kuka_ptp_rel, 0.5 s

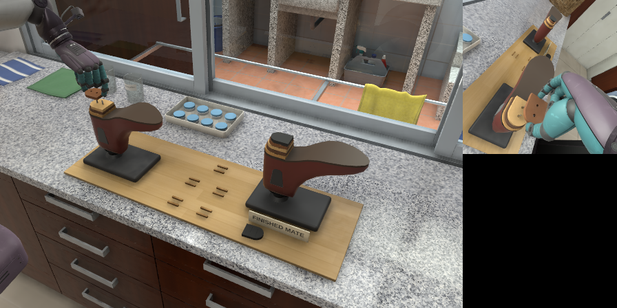R joints -53 52 -74 78 11 80 85, 561 -6 253, 0 -2 -100, -13 -99 2, 33, tips 15 12 125, 15 77 126, 6 43 69, -10 41 61, -21 39 56. Torso joints 773. Base. Camera -237 -674 785, 75 26 -61, 33 -94 0

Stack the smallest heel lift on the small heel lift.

PTP_REL {A1 0.85, A2 1.92, A3 1.21, A4 0.07, A5 0.87, A6 -1.71, A7 1.04}
GRIP(18.2)
